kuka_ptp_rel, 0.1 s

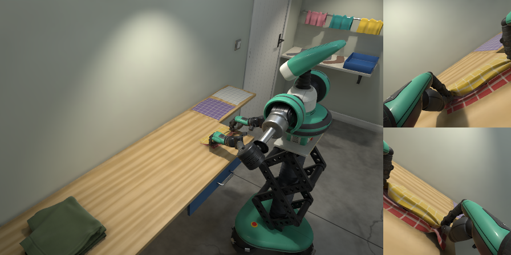R joints 43 30 -90 121 -29 -85 92, 401 29 889, 51 11 -85, 85 3 52, 0, tips 16 39 124, 22 50 126, 8 51 125, -12 46 121, -28 49 110. L joints -9 79 -35 134 -36 -46 106, 403 231 889, 50 -11 -86, -86 4 -51, 0, tips 12 -48 122, 21 -43 123, 4 -55 125, -13 -47 122, -27 -49 110. Torso joints 304. Base. Camera -337 1403 1924, 51 -65 -56, -78 -62 1

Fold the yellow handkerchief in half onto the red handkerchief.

R: PTP_REL {A1 -0.01, A2 0.12, A3 0.13, A4 0.24, A5 0.32, A6 -0.05, A7 -0.14}
R: SET_thumb({thumb_x -1.6, thumb_y -11.3, thumb_z 7.4})
R: SET_index({index_x 1.2, index_y 9.7, index_z 4.6})
R: SET_middle({middle_x 0.0, middle_y 6.0, middle_z 2.0})
R: SET_ring({ring_x -0.5, ring_y 6.1, ring_z 0.4})
R: SET_little({little_x -0.6, little_y 4.6, little_z 0.5})
L: PTP_REL {A1 -0.08, A2 0.24, A3 0.07, A4 0.20, A5 0.04, A6 -0.13, A7 0.12}
L: SET_thumb({thumb_x -1.6, thumb_y 12.3, thumb_z 7.7})
L: SET_index({index_x 1.5, index_y -9.4, index_z 4.7})
L: SET_middle({middle_x -0.1, middle_y -6.8, middle_z 1.9})
L: SET_ring({ring_x -0.5, ring_y -5.7, ring_z 0.6})
L: SET_little({little_x -1.1, little_y -4.0, little_z 0.5})
